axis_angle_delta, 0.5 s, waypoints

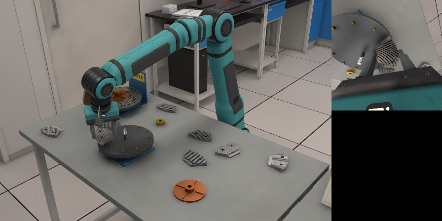R 695 -206 89, -16 -20 -97, 78 -63 0, 62. Camera 1467 632 753, -72 -52 -46, -57 82 -4

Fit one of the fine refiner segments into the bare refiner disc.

position: 0.1 0.2 -0.5; rotation: 0.29 -0.03 -0.96 0.3; gripper: 5.1
